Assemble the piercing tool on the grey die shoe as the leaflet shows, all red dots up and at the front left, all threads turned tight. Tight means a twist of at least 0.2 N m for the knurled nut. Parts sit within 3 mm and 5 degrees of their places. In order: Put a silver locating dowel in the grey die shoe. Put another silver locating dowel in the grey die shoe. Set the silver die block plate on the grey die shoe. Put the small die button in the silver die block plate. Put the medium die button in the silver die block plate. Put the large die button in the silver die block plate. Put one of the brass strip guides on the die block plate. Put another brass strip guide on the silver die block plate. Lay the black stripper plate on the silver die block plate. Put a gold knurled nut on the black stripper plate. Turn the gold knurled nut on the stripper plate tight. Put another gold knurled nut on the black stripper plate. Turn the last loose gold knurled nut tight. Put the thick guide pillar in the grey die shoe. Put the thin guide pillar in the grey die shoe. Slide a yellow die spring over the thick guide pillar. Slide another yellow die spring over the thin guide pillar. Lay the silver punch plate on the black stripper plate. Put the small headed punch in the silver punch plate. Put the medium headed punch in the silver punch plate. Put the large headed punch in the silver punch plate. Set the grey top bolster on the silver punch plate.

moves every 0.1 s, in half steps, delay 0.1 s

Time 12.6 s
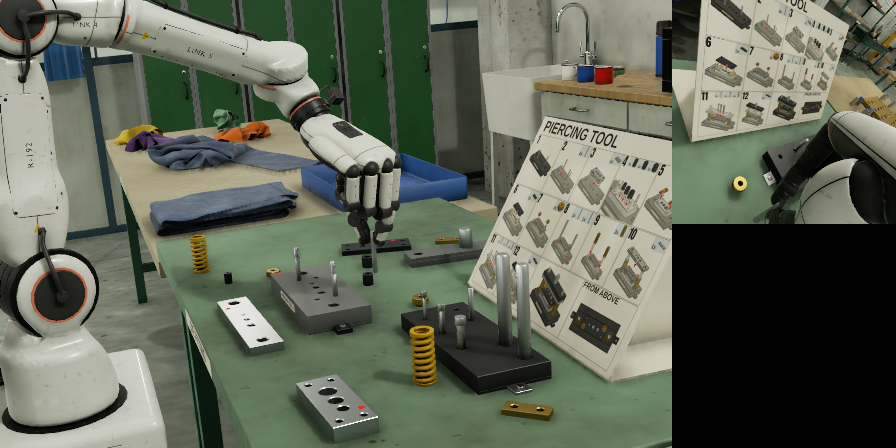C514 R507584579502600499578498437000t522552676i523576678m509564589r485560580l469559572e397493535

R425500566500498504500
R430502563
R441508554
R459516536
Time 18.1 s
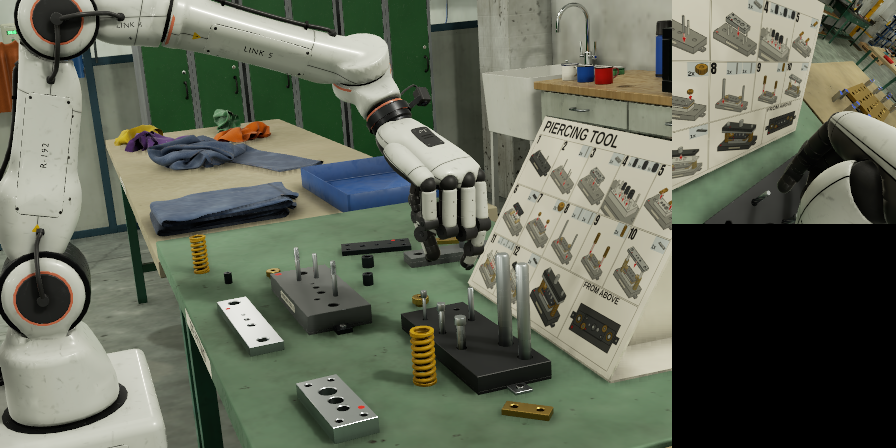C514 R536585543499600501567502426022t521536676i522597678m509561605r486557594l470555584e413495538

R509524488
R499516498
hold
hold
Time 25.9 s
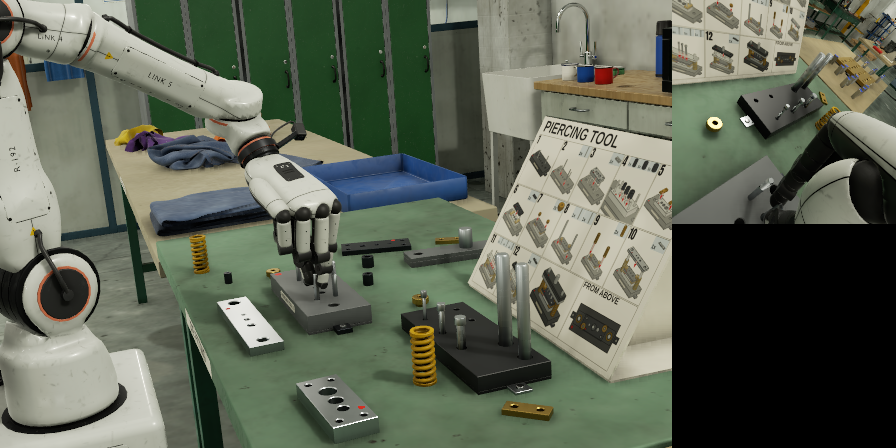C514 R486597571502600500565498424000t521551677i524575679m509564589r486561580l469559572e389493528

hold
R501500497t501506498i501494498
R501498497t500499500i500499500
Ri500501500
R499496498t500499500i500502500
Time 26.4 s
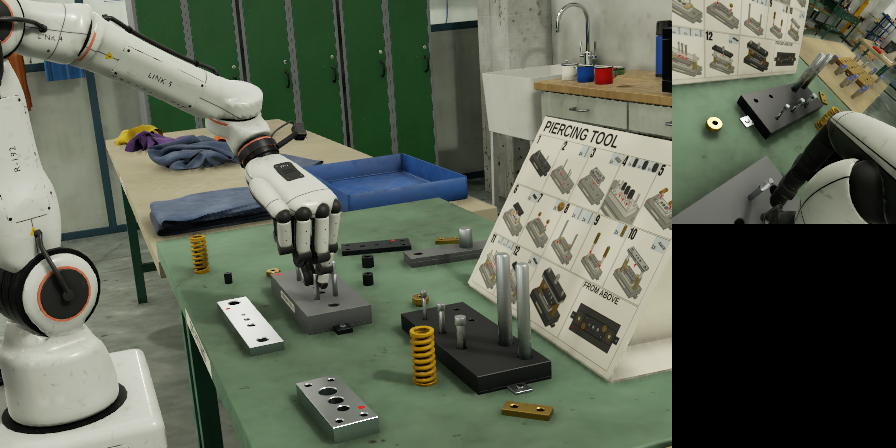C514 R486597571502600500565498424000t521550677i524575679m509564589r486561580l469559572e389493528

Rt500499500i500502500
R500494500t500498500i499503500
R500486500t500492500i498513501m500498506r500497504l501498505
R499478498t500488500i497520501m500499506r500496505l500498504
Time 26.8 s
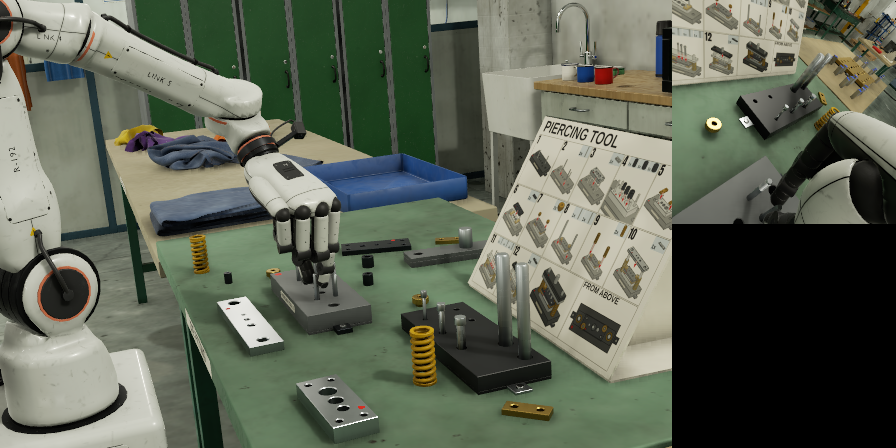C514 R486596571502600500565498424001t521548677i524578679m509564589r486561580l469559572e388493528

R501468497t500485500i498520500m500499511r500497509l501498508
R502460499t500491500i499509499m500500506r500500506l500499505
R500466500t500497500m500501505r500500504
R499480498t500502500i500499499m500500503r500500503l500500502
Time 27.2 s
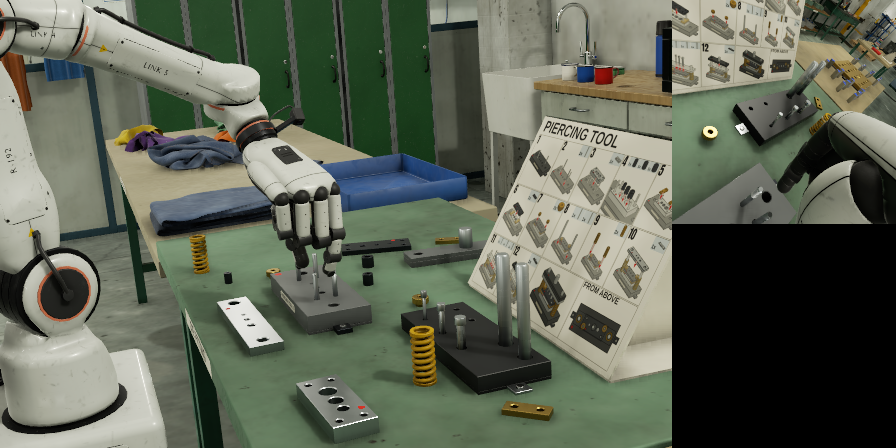C514 R486589571502600500565498424026t521533677i521598679m509562600r486558588l469556580e386494526

Rm500500503r500500503l501500502
Rm499500503r500500503l501500502
R500500500m499500503r500500503l501500502
hold
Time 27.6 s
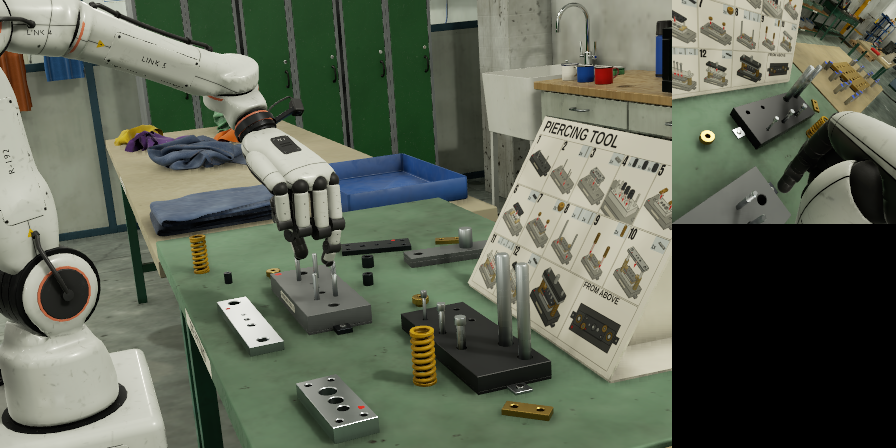C514 R486587571502600500565499424024t521535677i521598678m509562603r486558592l470556582e386494525

Rl500499502
Rt500495501i500507502m500500507
Rt500480503i502519503m499502528
Rt500464501i507537501m498531559
Rt501461498i507539497m497577562
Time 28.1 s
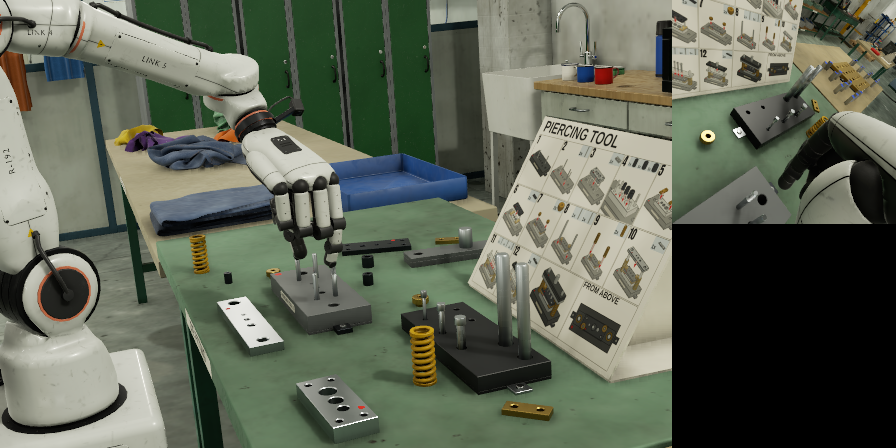C514 R486587571502600500565498424034t521528678i522607681m508561615r486557594l469555585e386494526

Rt501469496i509528496m499574540
Ri506514497m503547511
Rt500493498m503521500
hold
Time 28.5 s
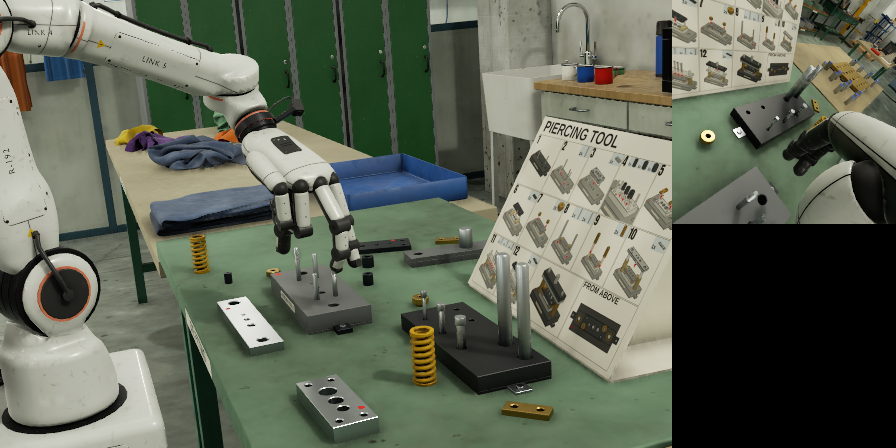C514 R486587571502600500565498424135t522487676i532648677m507638678r486557594l469555585e386494526

hold
R501486490500504500500t500509502i500496501m500495500
R502474480500512500500t500515501i500491500m500488500
R502478460502526499500t499516501i501490500m500488500
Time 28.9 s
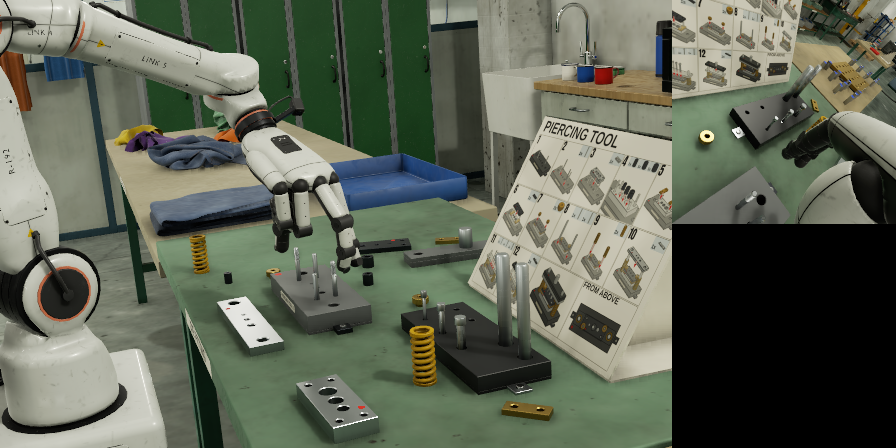C514 R486586570502600500564498423136t522486675i533645678m509647678r486557594l469555585e386494525

R504492440501540502500t499512500i501493499m500488500
R507498421501550502500t500512500i500492499m500488500
R507500414500556500500t500513500i500489500m500488500
R508502412498558501500t500506500i500489500m500488500
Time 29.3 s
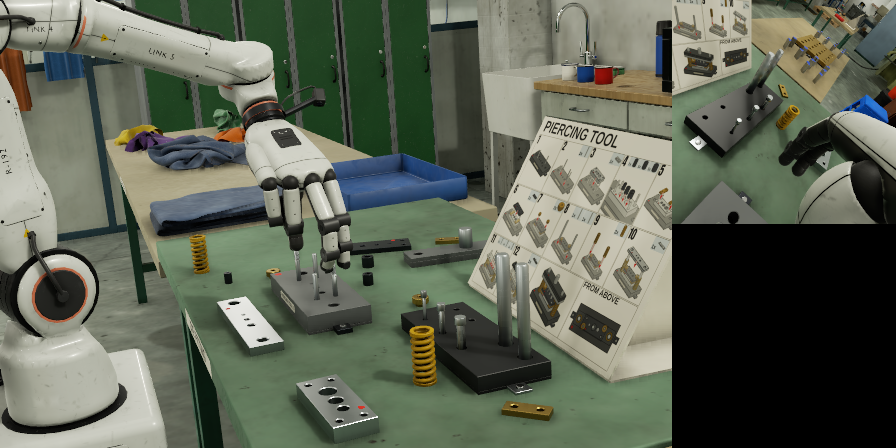C514 R487583558502600501540500408105t521505677i534633678m509630678r486557594l469555585e386494527

R508504412497558502500t500504500i500489500m500495500
R507506410498558501500t500503500i500495500m500495500
R505508411498558501500i500496500
R507510410497560502500t500503500i500499500m500497500r500500499l501500499
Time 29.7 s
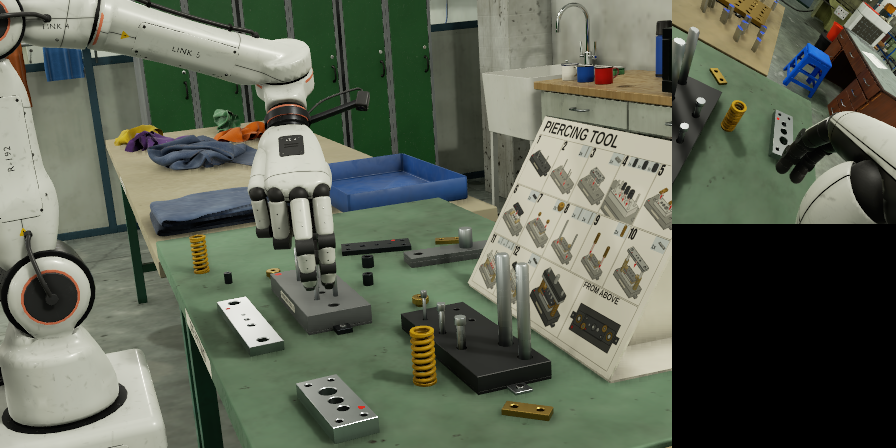C514 R488584539502600502497502400085t521514677i534619678m509620678r486557594l469555585e390493532

R507514410497560502500t500501500i500498500r500499500l501500500
R507518410497558502500
R505522411497558502500
R505524411498558501500
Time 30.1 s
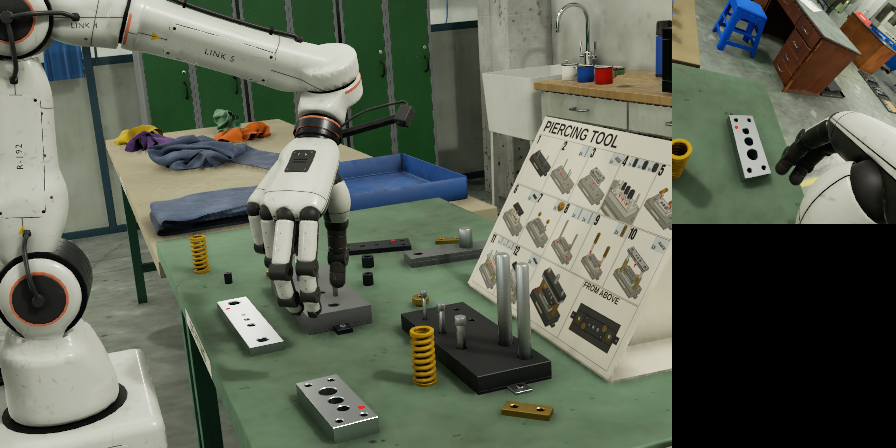C514 R489587519501600501454502411080t521516677i534618678m509617678r486557594l470555585e401493535

R508526412498558501500
R506526413498558501500
R504528414498556501500
R504534425498548501500
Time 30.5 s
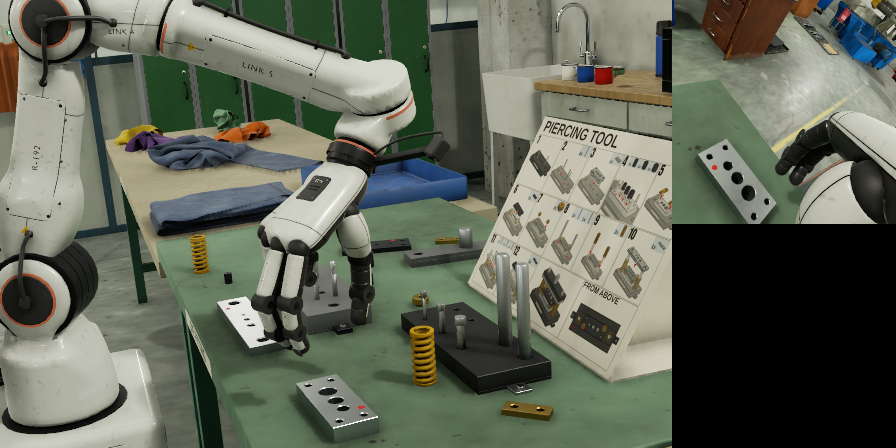C514 R491592500501600501420501440080t521516677i534617678m509617678r486557594l470555585e416496532

R504540444498536501500
R500536469497520499500
R498528489
R498514501
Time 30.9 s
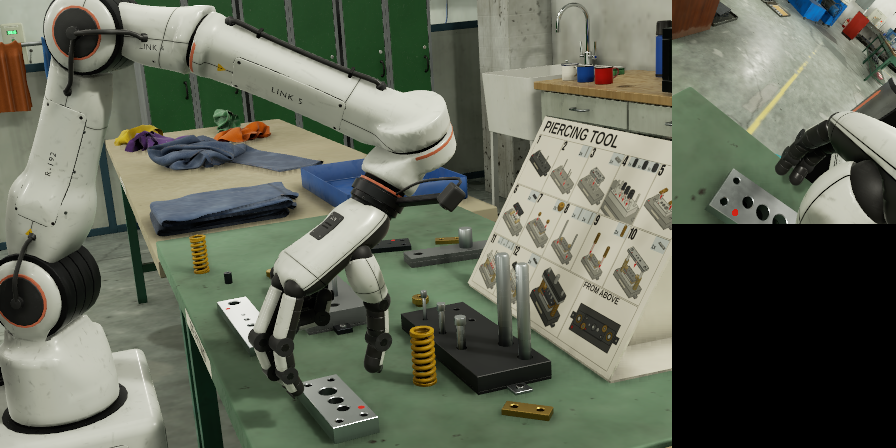C514 R492601487500600501406500466080t521516677i534617678m509617678r486557594l470555585e427499526

hold
R498498501
hold
hold
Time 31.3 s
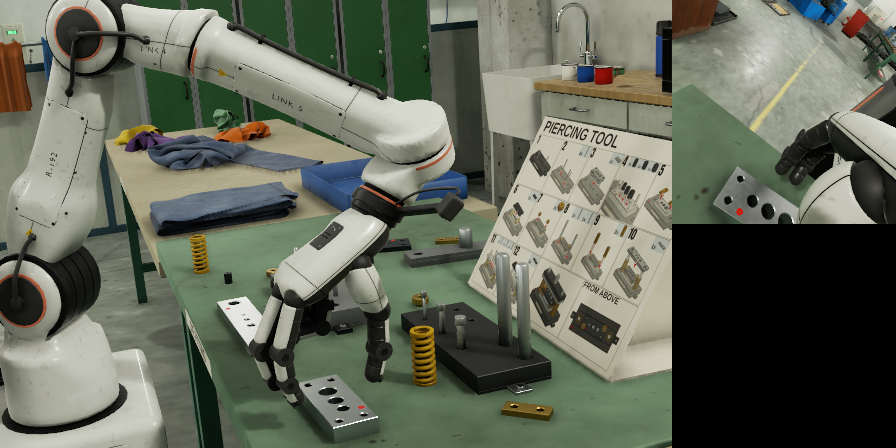C514 R492603487500600500406500465080t521516677i534617678m509617678r486557594l470555585e428500526

hold
R498498501
hold
R498498501
hold
R498498501
hold
R498506501t500505500i500495500m500495500
R499520503500502500500
R499530503i500495500m500495500
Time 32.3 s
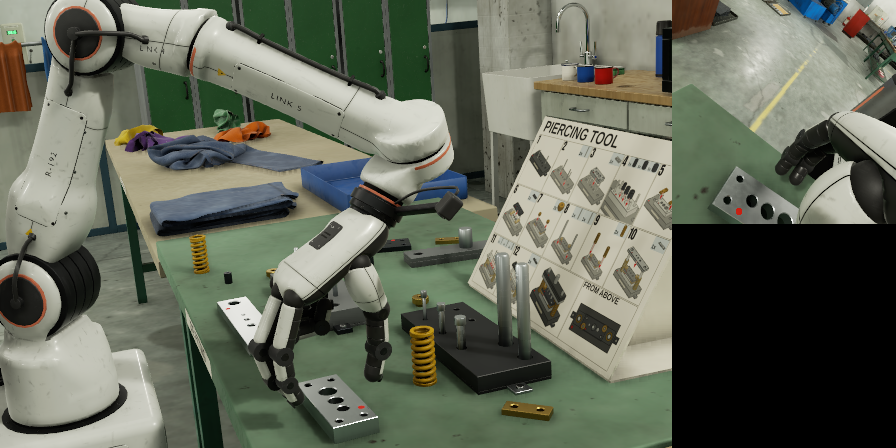C514 R492603487500600500406500465078t521517677i534616678m509616678r486557594l470555585e427499526

R498530501t500504500i500495500m500495500
R498520501t500504500i500495500m500495500
R498508501t500504500i500495500m500495500
Rt500504500i500495500m500495500
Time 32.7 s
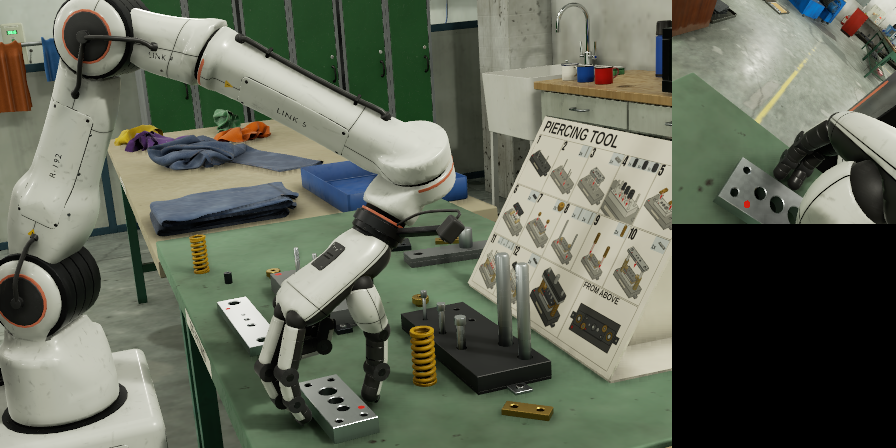C514 R492609487500600500406500466065t522523677i534609678m508609678r486557594l470555585e430501525

Rt500504500i500495500m501495500
Rt500504500i500495500m501495500
Rt500504500i500495500m500495500
Rt500504500i500499500m499500500
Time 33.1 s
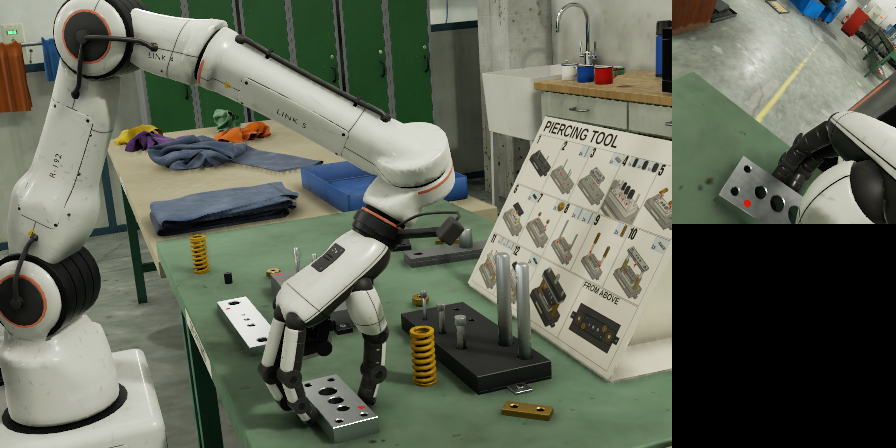C514 R491609487500600500406500466055t522527677i534603678m509603678r486557594l470555585e430501525

Rt500504500m500501500
Rt500506499i500496499m500496499r500501499
Rt501518496i499488498m500488497r500501496l500501497
Rt502530492i498482496m499483494r500500496l501500496
Rt503533491i498481496m499482494r500500496l501501496
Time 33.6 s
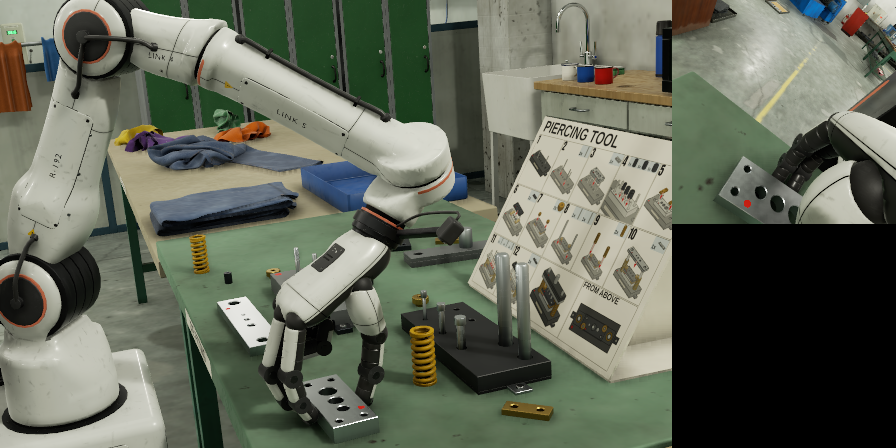C514 R491609487500600500406500466049t522531676i534602678m509602678r486557593l470555584e430501525

Rt503534491i498481496m499482494r500500496l501501496
Rr500500496
R500496500i498481495r499501496l500501497
R500492500r499501496l500501497
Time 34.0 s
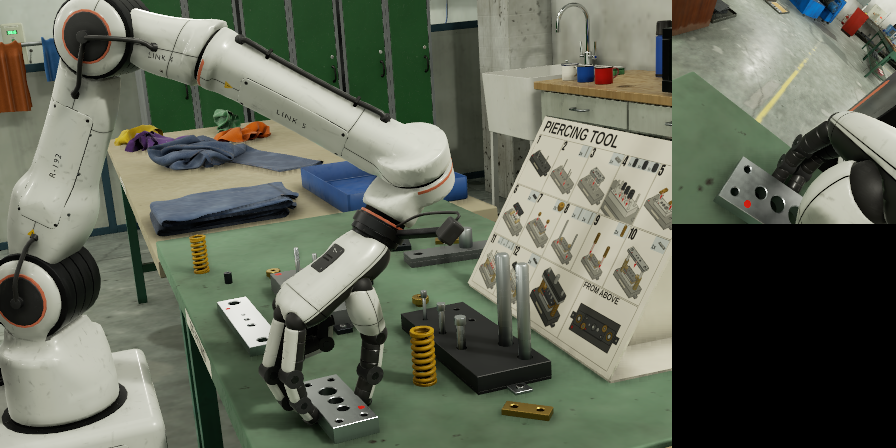C514 R491609487500600500406500466048t521531676i534600678m509601678r486557587l470557579e430501525

R500482500
R499468503500498500500r500501496l500501497
R497458511500490500500
R495450524500478500500t503535490r500501497l500501497
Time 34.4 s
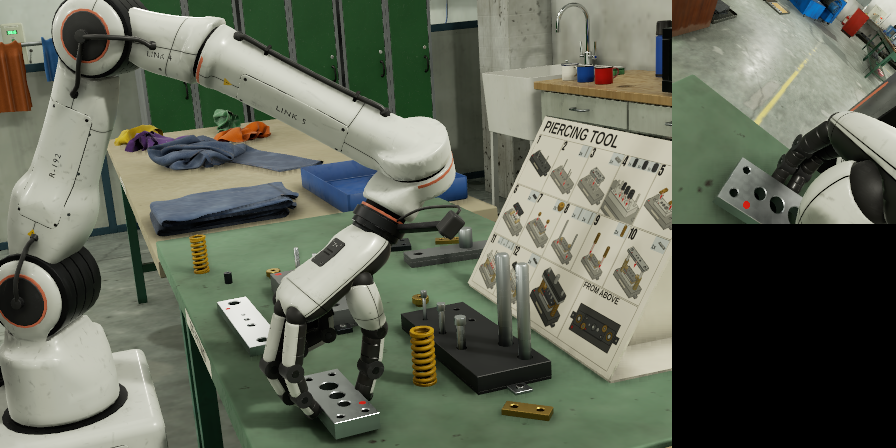C514 R492607488500600500406500466048t522531677i534600678m508600678r486558583l470558575e429500526

R495454535498470501500r500502498
R496466540497466499500
R496476540500464500500
R496476540500464500500r499502499
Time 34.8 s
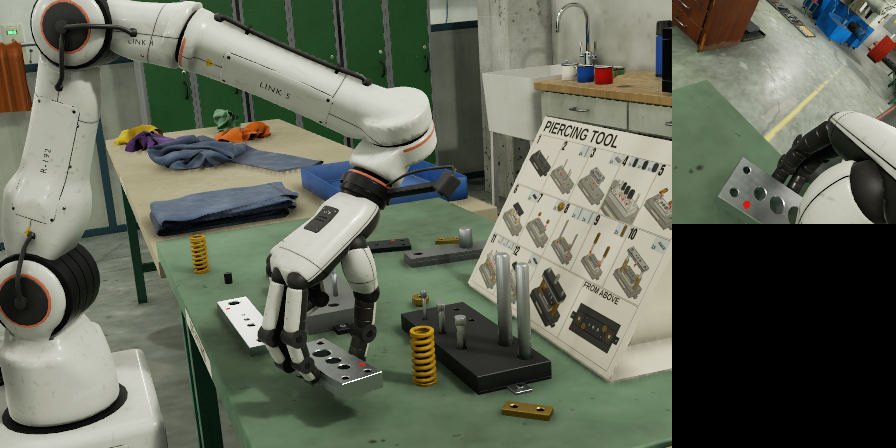C514 R491599494500600499416500446048t522531677i534600678m508600678r486560580l469559572e421497530

R497476541500464500500
R494476541500464500500
R495476538500464500500
R496474540502464499500
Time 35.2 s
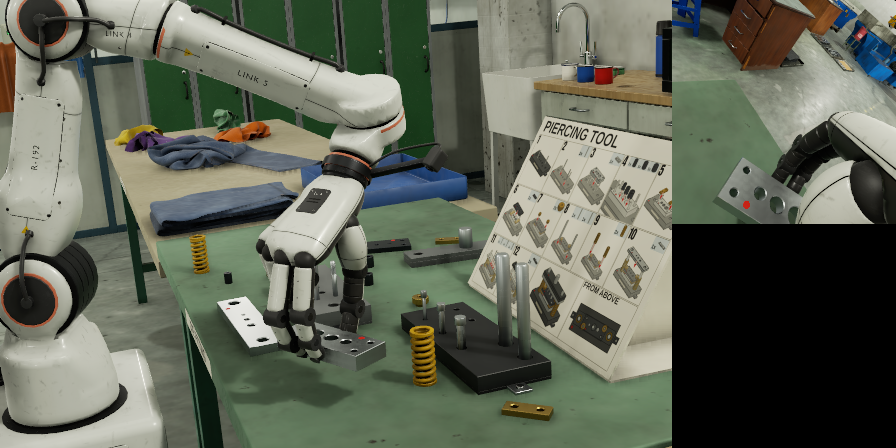C514 R491595503500600499434499425048t522531677i534600678m508600678r486561579l469559572e411494533

R496476540502466499500
R494476541500466500500
R496476540500464500500
R496476540502464499500
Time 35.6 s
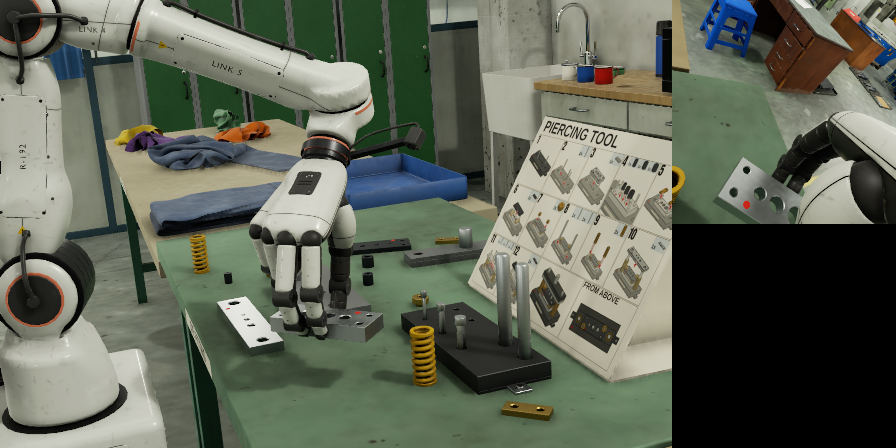C514 R490591512500600499457499410048t522531677i534600678m508600678r485561579l469559572e402493534

R496476540502464499500
R497478539500464500500
R497480539500464500500
R496480540502464499500
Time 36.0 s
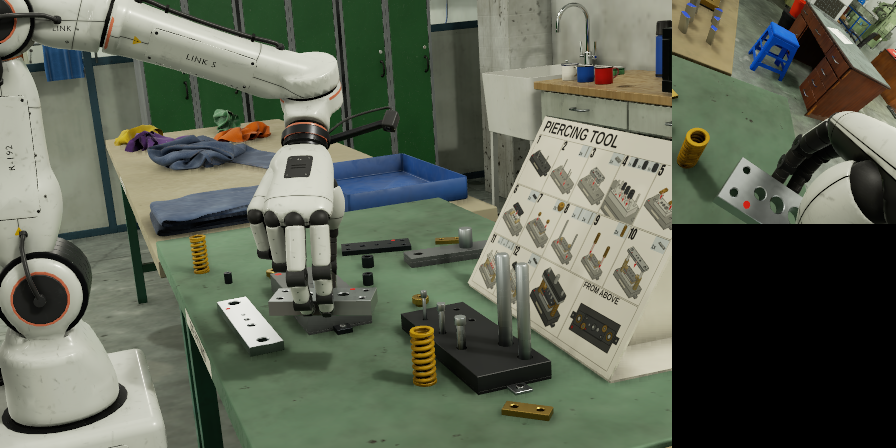C514 R489587521500600499484499401048t522531677i534600678m508600678r485561579l469559572e393493533

R495480538503464501500
R496480540502464499500
R496482540502464499500
R496484540502464499500
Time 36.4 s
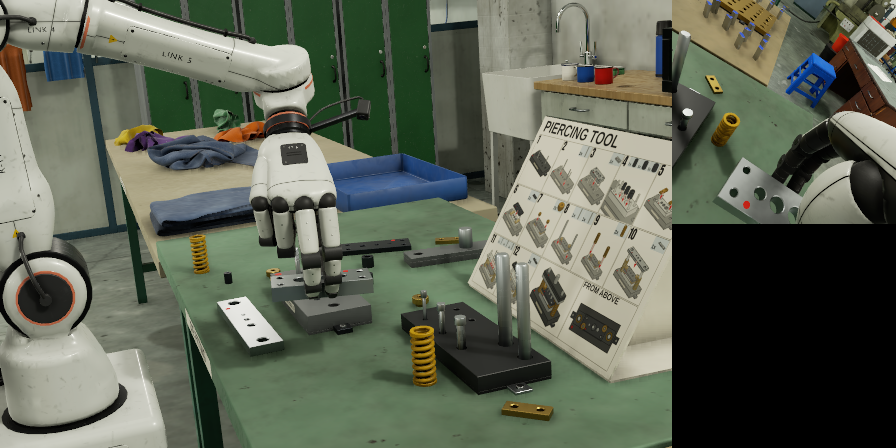C514 R489584530500600499512499401048t522531677i534600678m508600678r485561579l469559572e385493530

R497484539502464499500
R497484539502464499500
R496486540503464501500
R495488538503466501500
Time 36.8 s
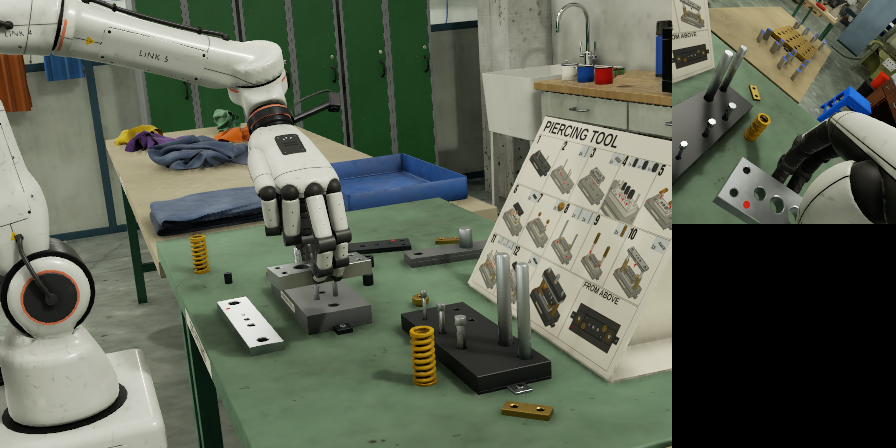C514 R488582539501600499539499408048t522531677i534600678m508600678r485561579l469559572e378495526

R496486537502464499500
R497486539502464499500
R497488539502464499500
R497490539502464499500
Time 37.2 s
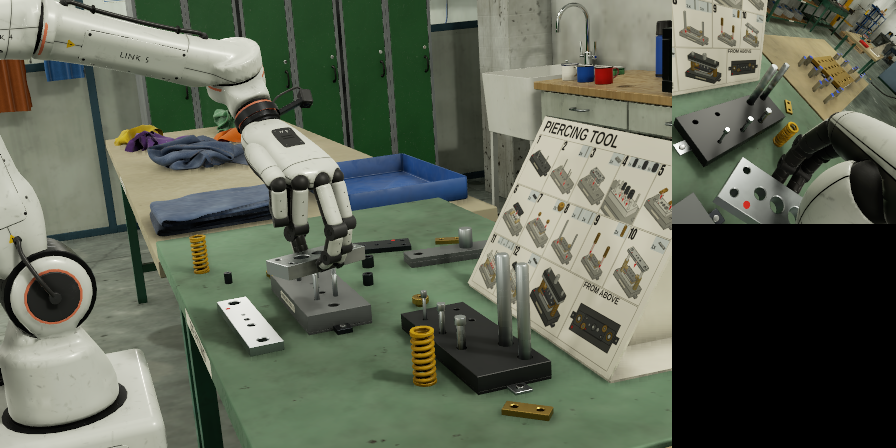C514 R487581548500600499563499422048t522531677i534600678m508600678r485561579l469559572e374496522

R496492540503464501500
R496490540502464499500
R496490540502464499500
R497492539503464501500
